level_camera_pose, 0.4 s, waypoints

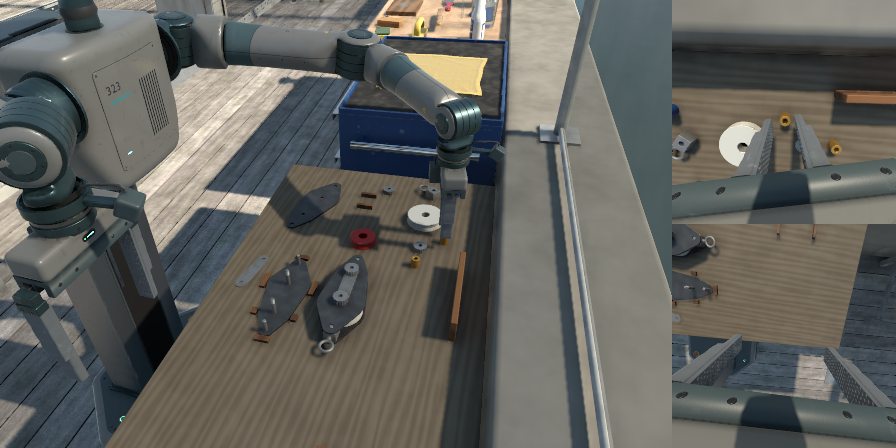R -300 476 433, 0 100 0, -32 0 -95, 128. L 213 693 894, 0 100 0, -10 0 -99, 34. Base. Camera 739, -3 60 80, 100 4 0
R425619358500600500468500405128 L553673474500600500490500401034 B500500500

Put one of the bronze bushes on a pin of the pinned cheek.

L553680473500600500490500401034
